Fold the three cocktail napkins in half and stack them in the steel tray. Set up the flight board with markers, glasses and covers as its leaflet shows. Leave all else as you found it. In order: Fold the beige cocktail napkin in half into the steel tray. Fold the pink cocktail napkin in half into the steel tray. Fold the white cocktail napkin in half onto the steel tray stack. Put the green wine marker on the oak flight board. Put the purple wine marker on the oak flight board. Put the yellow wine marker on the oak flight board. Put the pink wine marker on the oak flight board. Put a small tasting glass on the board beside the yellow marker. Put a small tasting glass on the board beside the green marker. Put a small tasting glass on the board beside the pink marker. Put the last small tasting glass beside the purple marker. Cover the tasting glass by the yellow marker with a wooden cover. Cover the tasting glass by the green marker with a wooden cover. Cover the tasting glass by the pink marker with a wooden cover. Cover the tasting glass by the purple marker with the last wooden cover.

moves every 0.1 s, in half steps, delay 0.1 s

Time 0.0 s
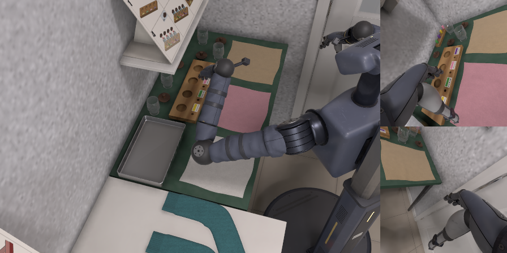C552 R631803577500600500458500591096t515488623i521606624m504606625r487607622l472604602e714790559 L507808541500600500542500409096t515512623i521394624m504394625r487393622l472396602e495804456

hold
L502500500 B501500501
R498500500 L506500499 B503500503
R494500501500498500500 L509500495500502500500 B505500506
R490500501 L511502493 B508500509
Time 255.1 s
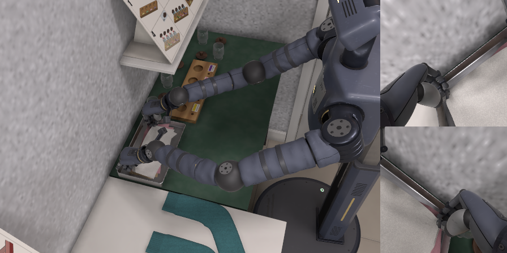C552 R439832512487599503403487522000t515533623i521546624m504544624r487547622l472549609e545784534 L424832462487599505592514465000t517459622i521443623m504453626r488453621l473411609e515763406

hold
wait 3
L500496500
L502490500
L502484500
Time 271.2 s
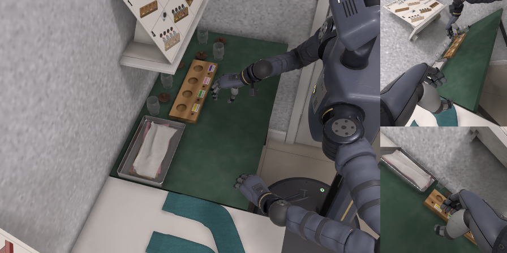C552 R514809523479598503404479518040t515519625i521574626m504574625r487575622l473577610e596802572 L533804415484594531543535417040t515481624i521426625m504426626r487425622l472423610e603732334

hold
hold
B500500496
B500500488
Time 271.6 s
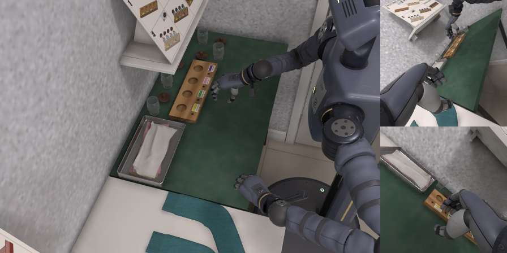C552 R514809523479598503404479518040t515519625i521574626m504574625r487575622l473577610e596802572 L533804415484594531543535417040t515481624i521426625m504426626r487425622l472423610e603732334

B500500477
R500500502 B500500466
B500500456
R502500504 L500500502 B500500448
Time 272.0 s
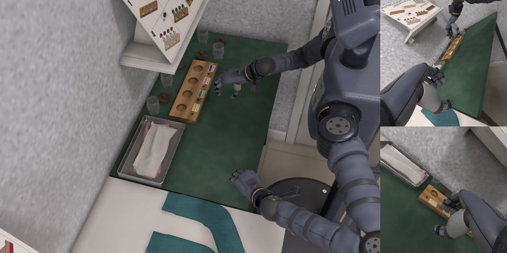C552 R519809531480598505405479525040t515519625i521574626m504574625r487575622l473577610e603802573 L529804422486594532537535414040t515481624i521426625m504426626r487425622l472423610e595732336

L500500502 B500500441
L500500502 B500500434
B500500428
B500500424
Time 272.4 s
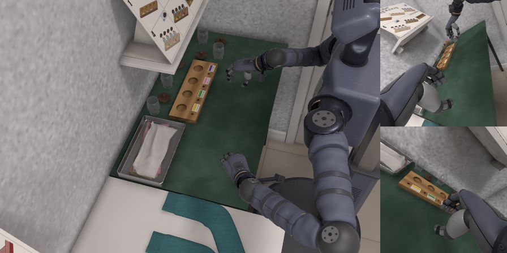C552 R532809548481598508412479542040t515519625i521574626m504574625r487575622l473577610e621802574 L522804439492594534521535408040t515481624i521426625m504426626r487425622l472423610e572732342

B500500421
R502500500 B500500419
B500500418
B500500419
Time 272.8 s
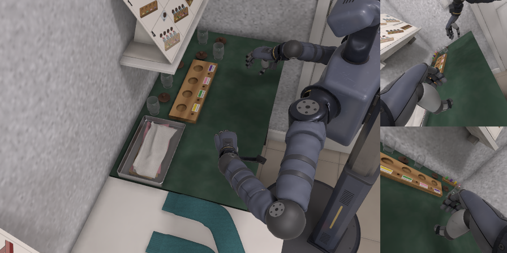C552 R553809566483598512424479561040t515519625i521574626m504574625r487575622l473577610e646802571 L518804463500594534499534406040t515481624i521426625m504426626r487425622l472423610e544732356

B500500421
B500500425
B500500430
B500500436
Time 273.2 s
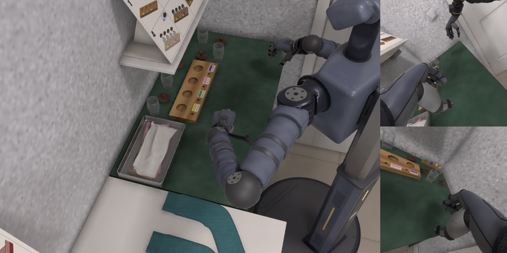C552 R577809579487598516440479577040t515519625i521574626m504574625r487575622l473577610e669802562 L519804486508594533477534409040t515481624i521426625m504426626r487425622l472423610e520732376

B500500444
B500500452
R498500500 B500500461
B500500471
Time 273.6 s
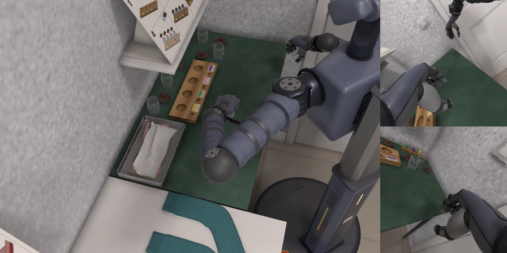C552 R596809584489598518453479586040t515519625i521574626m504574625r487575622l473577610e684802552 L523804502514594532463534414040t515481624i521426625m504426626r487425622l472423610e505732395

L500500498 B500500481
B500500491
R498498498 L498500498 B507500498
B520500501
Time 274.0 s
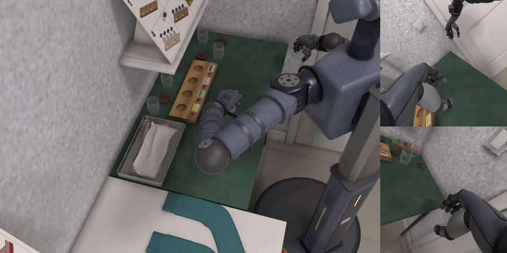C552 R601809585490598518457479588040t515519625i521574626m504574625r487575622l473577610e689802547 L525804506515594531458534416040t515481624i521426625m504426626r487425622l472423610e501732402

L498500504 B536500501
R495506511 B548500501
B554500501
B554500501
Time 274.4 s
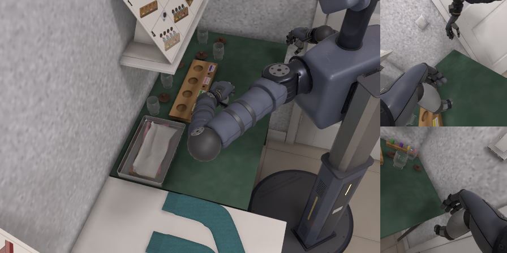C552 R593809599490598519457479588040t515519625i521574626m504574625r487575622l473577610e683802559 L517804520515594531459535416040t515481624i521426625m504426626r487425622l472423610e495732413

B547500500
B535500500
B520500500
B506500503
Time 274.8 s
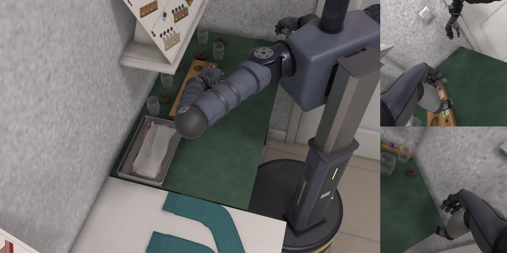C552 R585809617490598518457480588040t515519625i521574626m504574625r487575622l473577610e674802577 L509804537515594531459534416040t515481624i521426625m504426626r487425622l472423610e486732431

B500500510
B499500522
B500500535
R496502504 L496502502 B500500546
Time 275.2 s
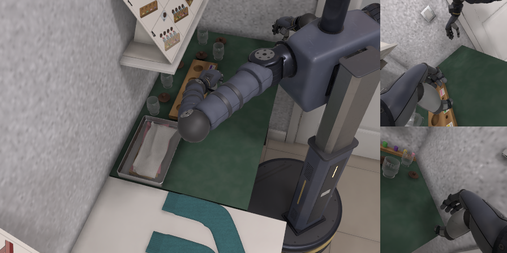C552 R580808615489598518453479586040t515519625i521574625m504574625r487575622l473577610e671802581 L508804533514594532462534414040t515481624i521426625m504426626r487425622l472423610e488732429

R496502502500498498500 B500500554
B500500562
B500500569
R500498498 B500500575
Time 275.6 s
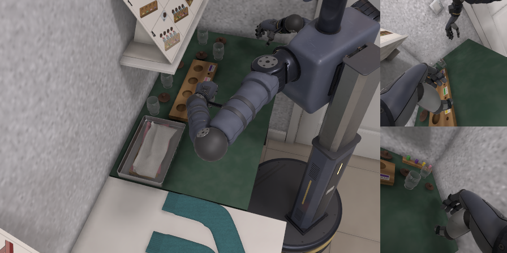C552 R561809610487598516439479576040t515519625i521574626m504574625r487575622l473577610e657802591 L503804516508594533477534409040t515481624i521426625m504426626r487425622l472423610e500732412

L500500500 B500500578
B500500579
B500500579
B500500577
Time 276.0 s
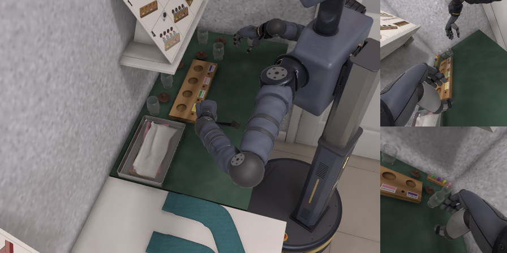C552 R536809597484598513423479560040t515519625i521574626m504574625r487575622l473577610e635802601 L502804493500594534499534406040t515481624i521426625m504426626r487425622l472423610e523732391

L500500500500498500500 B500500573
L500500500 B500500567
B500500560
B500500551
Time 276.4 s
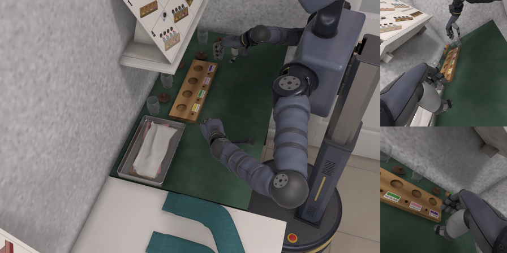C552 R517809581482598509412479543040t515519625i521574626m504574625r487575622l473577610e612802605 L506804472493594534520535408040t515481624i521426625m504426626r487425622l472423610e549732376

B500500542
R502500502 L500500502 B500500531
L500500502500502500500 B500500519
B500500508
